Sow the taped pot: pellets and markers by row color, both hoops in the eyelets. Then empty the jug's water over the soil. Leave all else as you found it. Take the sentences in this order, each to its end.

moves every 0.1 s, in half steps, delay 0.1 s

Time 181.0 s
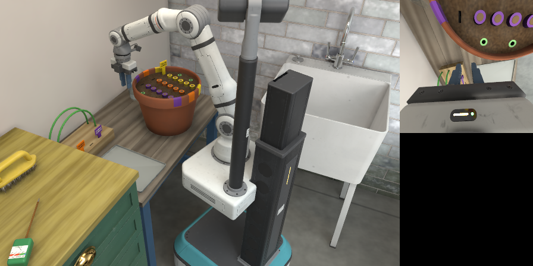C538 R415701593500600500583500444023e491608550

R434530411500494502500
R432530411500492502500
R430528413500492500500
R432528413498492500500
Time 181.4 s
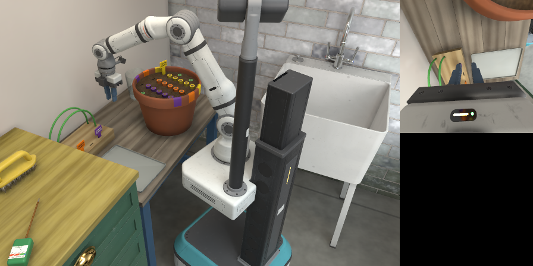C538 R401707575500600501585500448023e483612546

R432530413498494500500
R432532413498494502500
R432534413500492500500
R435540415500492500500
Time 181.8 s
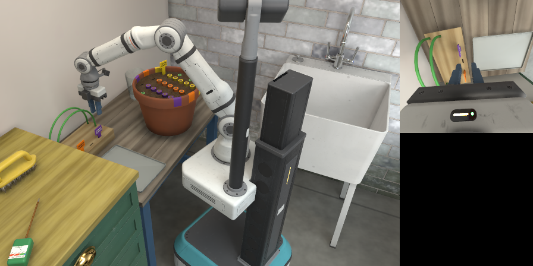C538 R388713557500600500588500452023e472618540

R439546418500494500500
R450556435498496502500
R463560453498496502500
R480550477
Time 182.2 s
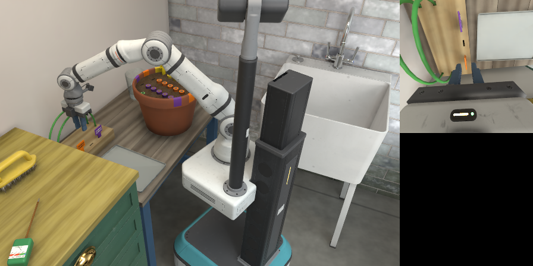C538 R376723541501600500590500456023e461626534

R493534491
R500518500
R502508502
hold
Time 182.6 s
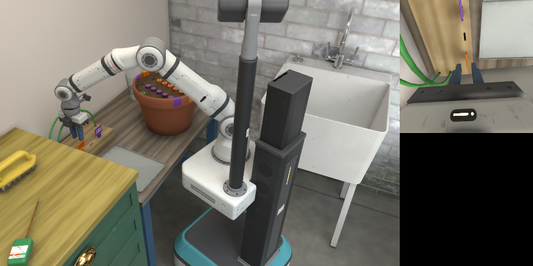C538 R373731538500600500590500457023e457631533

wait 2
R500500500
hold
R500506500
R500514500500498500500
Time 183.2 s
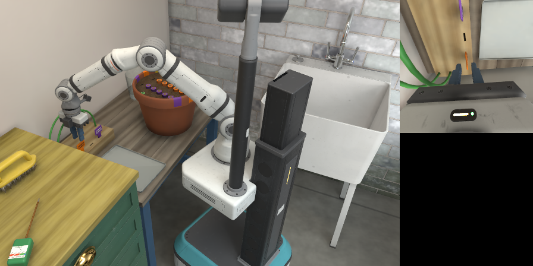C538 R373731538500600500590500457023e457631533

R502526502
R502536502
R502538500
R500534500
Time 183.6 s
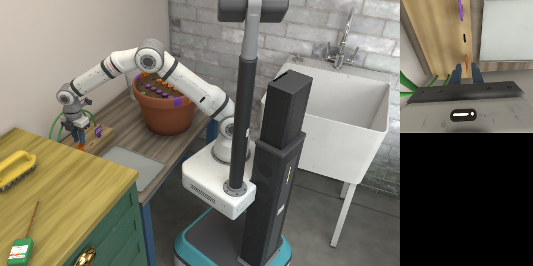C538 R373737538500600500591500458023e456632533

R500522500
hold
hold
hold
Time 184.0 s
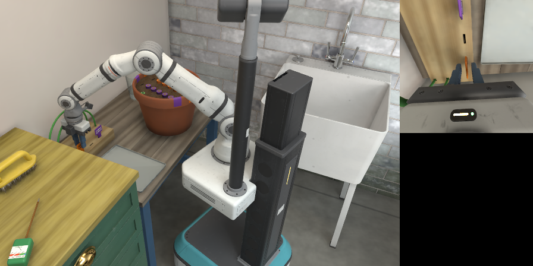C538 R373740538500600500591500458023e454634533

R500500500500498500476
hold
hold
hold
hold
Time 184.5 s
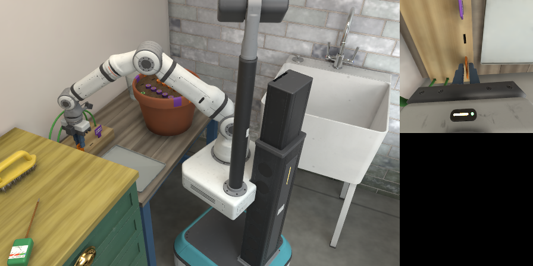C538 R373740538500600500591500459007e454634533

hold
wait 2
R500486500
R500470500
R502440500
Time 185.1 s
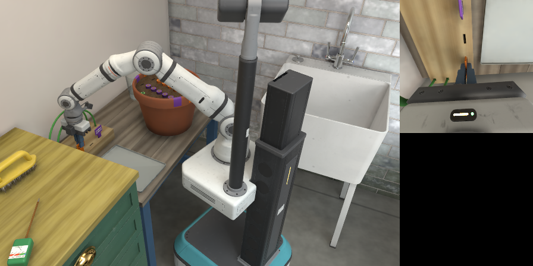C538 R373740538500600500591500459002e454634533

R502416500
R502394502
R507388507500502500500
R522396527500504500500
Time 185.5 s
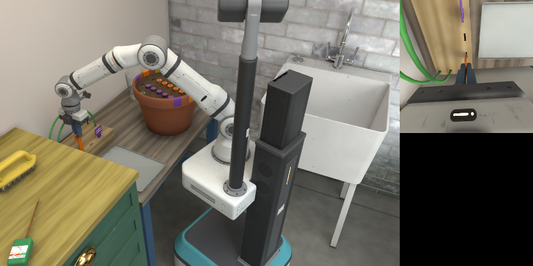C538 R373724538500600500591500459002e459628533

R540408551500506500500
R553424571500506498500
R560434580502508498500
R563446584502508500500
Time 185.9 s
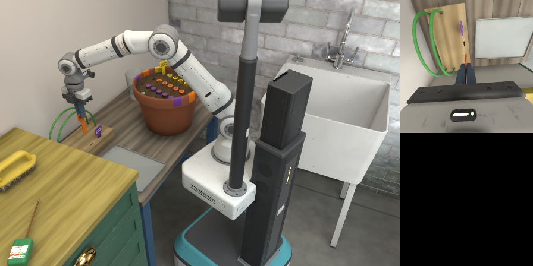C538 R380705547499600500590500456002e469619536

R565450585500508500500
R566454587500508500500
R566456589500508498500
R568460589502508498500
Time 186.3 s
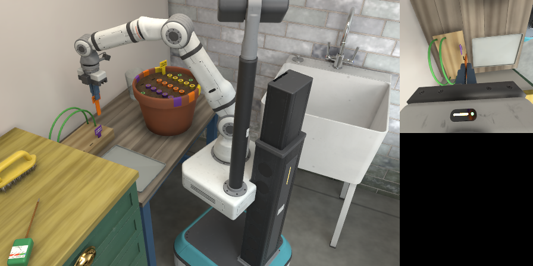C538 R393695564499600500587500450002e481612541

R568460589502510500500
R568462589502510500500
R568460589500508500500
R568462589500508498500
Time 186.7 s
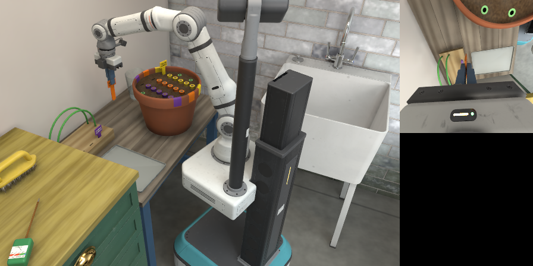C538 R406687582499600500584501445002e491608546

R566462589500508498500
R566462589502508500500
R568464591502510500500
R570470593500510500500
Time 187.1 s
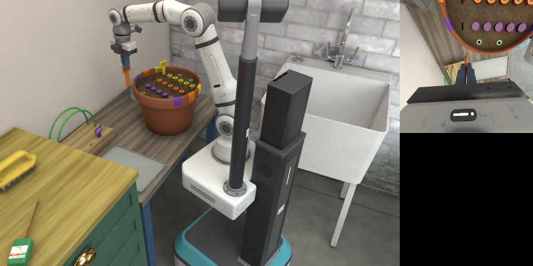C538 R420679601500600500580500441002e498606550

R568478593500508500500
R568492593500508500500
R568510589502508498500
R555538573502508498500
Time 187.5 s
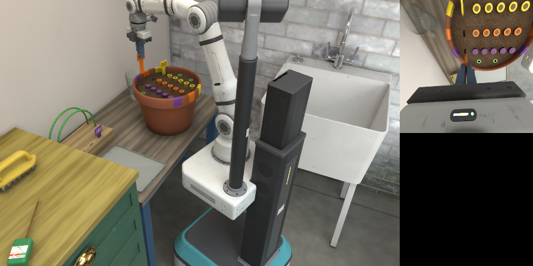C538 R434674619499600499576500436002e502606556

R536558551
R518554526
R505538509
R500520500
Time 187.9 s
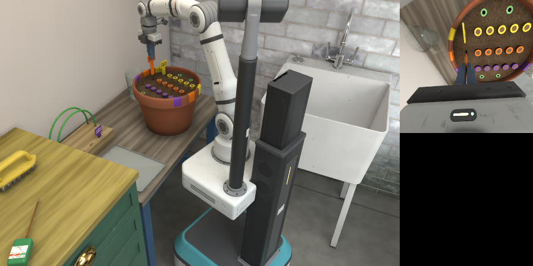C538 R442684631500600500574500433002e503607561

R498510498500502500500
hold
hold
hold
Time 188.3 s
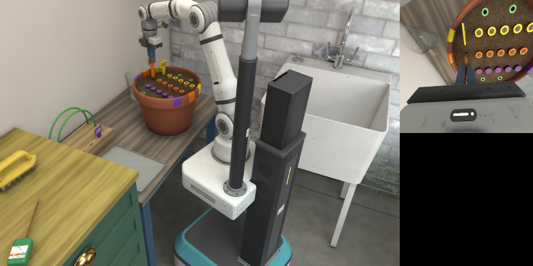C538 R442687631500600500574500432002e502608562

R502504498
R502512498
R500518500
R500522500
R500526500
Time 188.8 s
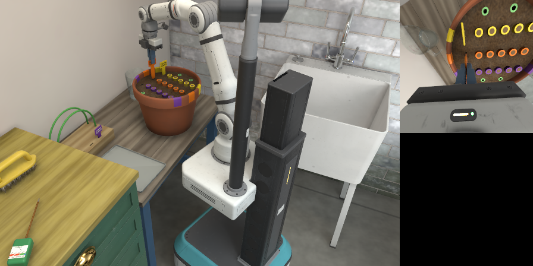C538 R442689631500600500574500432002e502608562

R500530500
R500532500
R500532500
R500524500
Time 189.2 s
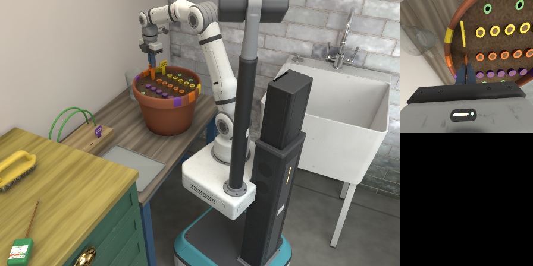C538 R442694631500600500574500432002e501608563

R500518500
R500510502
hold
hold
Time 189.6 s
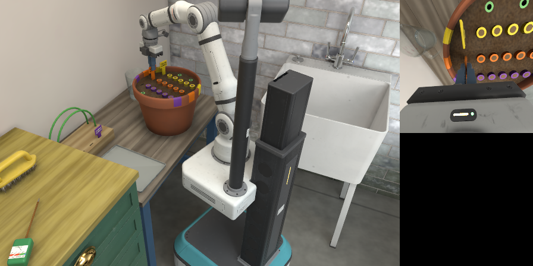C538 R442697631500600500574500432002e501609564

R500504500
R500500500500500500521
hold
R500498500
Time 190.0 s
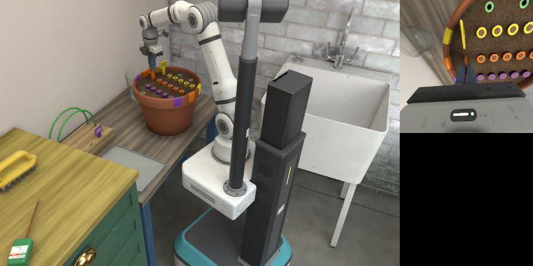C538 R442697631500600500574500432002e501609564

hold
R500498500
hold
hold
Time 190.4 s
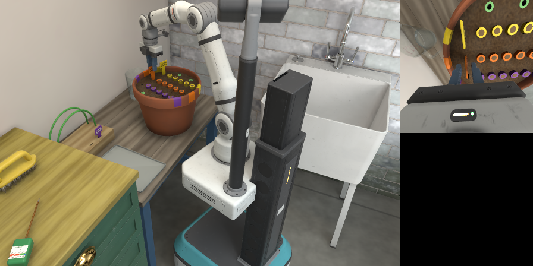C538 R442697631500600500574500432023e501609564

hold
R500488500
R499474496
R487458484502498500500
R473456466502494500500
R451478443500492500500
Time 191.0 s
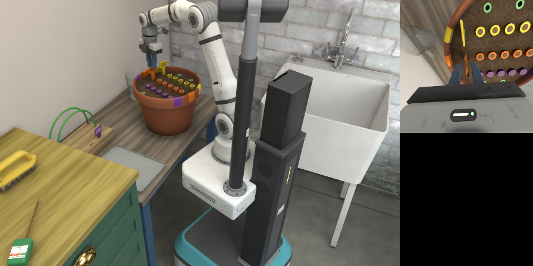C538 R442692630500600500574500433023e502608562

R436508425498490500500
R427530418498490500500
R427538416500490500500
R429542418500488500500
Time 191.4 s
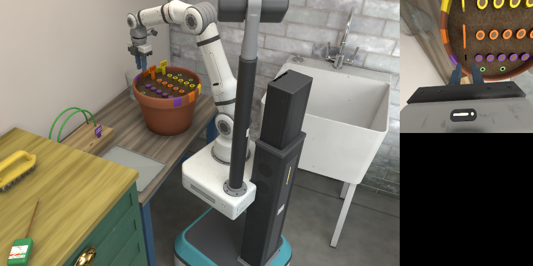C538 R430692616500600500578500438023e498607557

R429544418500488500500
R429544420500490502500
R429546418500490502500
R429544418498490500500
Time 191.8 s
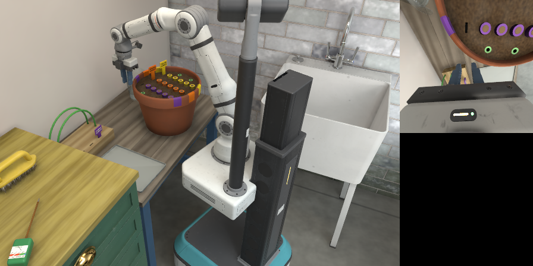C538 R415701599500600501583500444023e490609553

R429546418498488500500
R429546420498488500500
R431548419500490502500
R432554421500490502500
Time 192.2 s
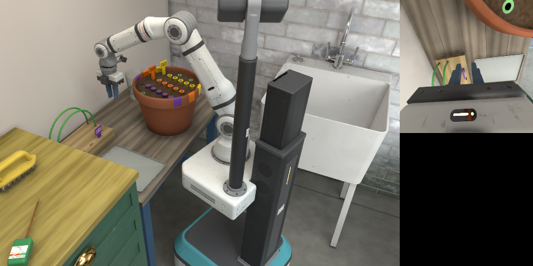C538 R401710583500600500587500451023e480614550

R437558427500490500500
R449564441498492500500
R461568457498494500500
R480556477
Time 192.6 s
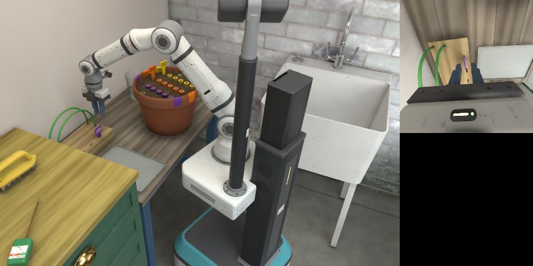C538 R389722568501600500590500456023e469621546

R493536491
R500516500500500502500
R502508502
hold
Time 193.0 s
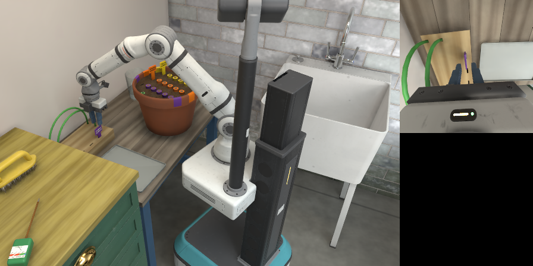C538 R386730565500600500591500457023e465625545

hold
hold
R498508500
R498520500
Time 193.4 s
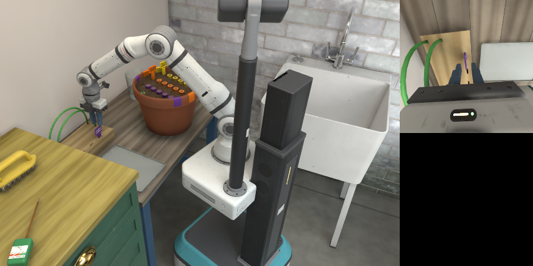C538 R386731565500600500591500458023e465625545

R498532502
R498538502
R498536500
R500528500
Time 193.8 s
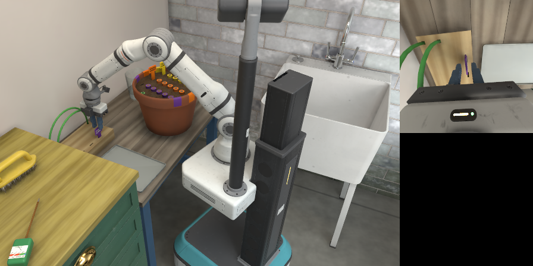C538 R386737565500600500591500458023e462627546

R500514500
R500504500
hold
R500500500500500500476
R500498500
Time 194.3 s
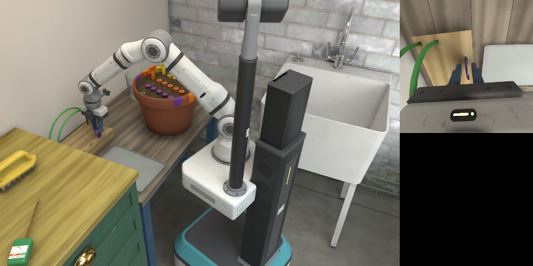C538 R386740565500600500591500458023e461629546

hold
hold
hold
hold
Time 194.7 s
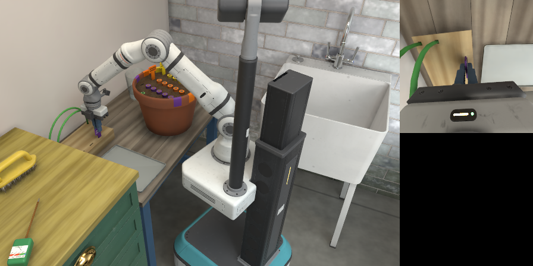C538 R386740565500600500591500458003e461629546

hold
hold
R500488500
R500474500
R500446500
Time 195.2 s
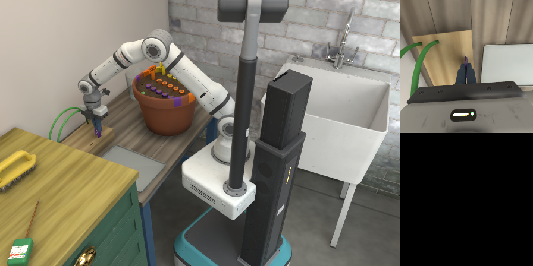C538 R386739565500600500591500458002e461629546

R502424500
R504402501
R507392505
R512388512500502500500
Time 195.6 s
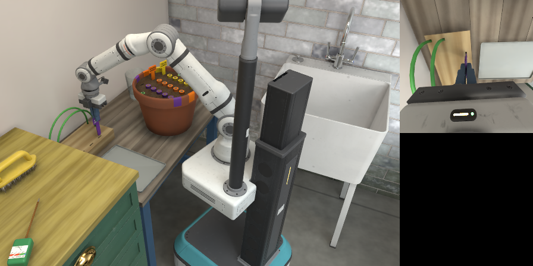C538 R386723565500600500591500458002e466623545

R519392521
R529398532500506500500
R539406543500508500500
R549416555500510498500
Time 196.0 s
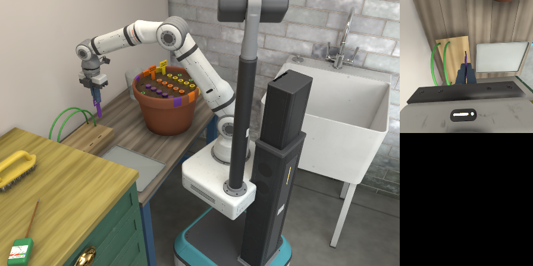C538 R390701570500600500589500455002e475616545

R554426563500510498500
R561438570500512500500
R566446575502512500500
R568456579502512500500
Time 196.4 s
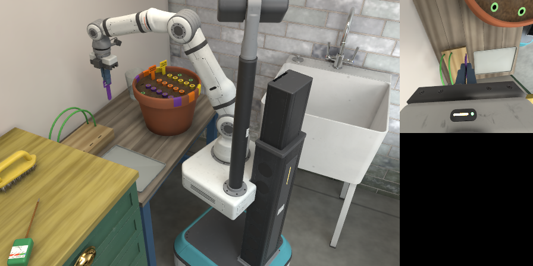C538 R401687584499600500585500448002e485611547

R569464581500514498500
R571470582500514498500
R573474582500514500500
R573482582502514500500
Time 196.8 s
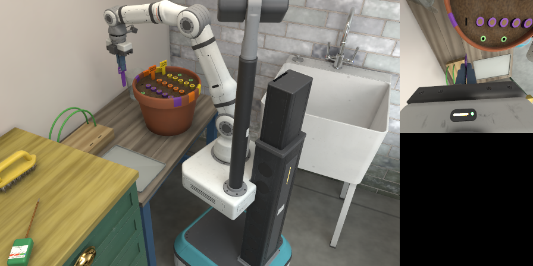C538 R416680600500600500580500440002e493608551

R571494582502514500500
R559520570500512498500
R544538552500508500500
R523542529
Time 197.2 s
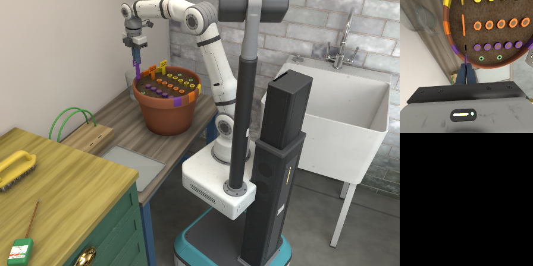C538 R429681615500600499575500433002e499606555

R508530511502502500500
R500518500
hold
R500502500
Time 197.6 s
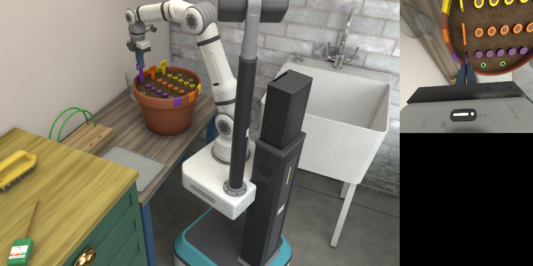C538 R431686618500600500574500432002e499607557

R500500500
hold
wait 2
R500506498
R499512496
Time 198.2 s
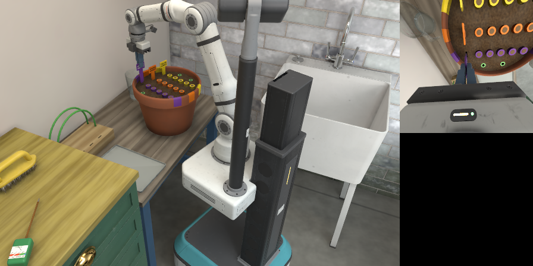C538 R430687618500600500574500432002e499607557

R497518496
R498520498
R500528500
R502532500
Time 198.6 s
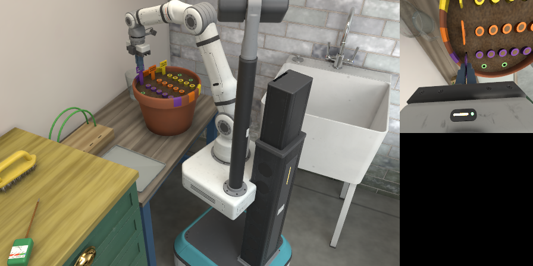C538 R430690617500600500574500432002e498607557

R500534500
R500530500
R498524500
R498518500
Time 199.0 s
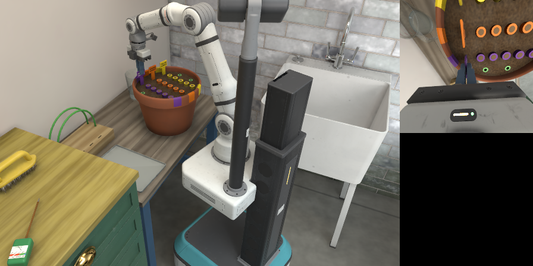C538 R430696617500600501574500432002e497608558

R498512498
hold
hold
R500506500
R500500500498500500521
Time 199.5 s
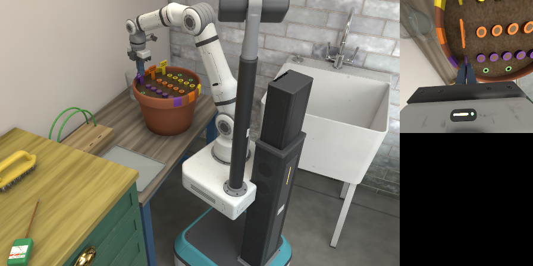C538 R430697617500600501574501432002e497608559

hold
R500498498
hold
hold
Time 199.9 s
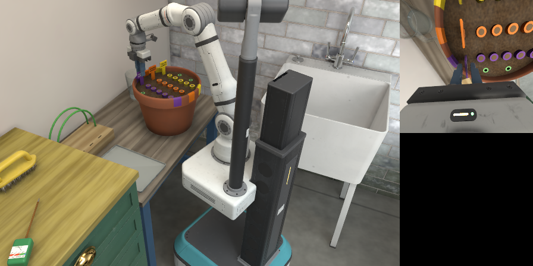C538 R430697617500600500574500432023e497608559

hold
hold
R500500500
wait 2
R500488500
R498474498
R488456490498498502500
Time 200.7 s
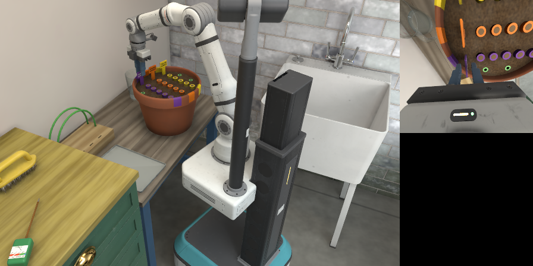C538 R430695617500600500574500432023e497608558

R474448478496496503500
R451458457495494505500
R428478438491490507500
R414498426489488508500
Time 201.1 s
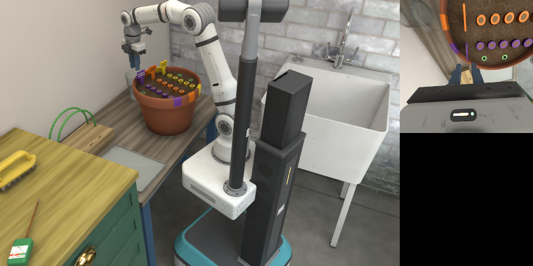C538 R423687611497600497576500435023e497608556

R412506426487488508507
R414512426487490510500
R414514426487490510500
R414516424489488510500
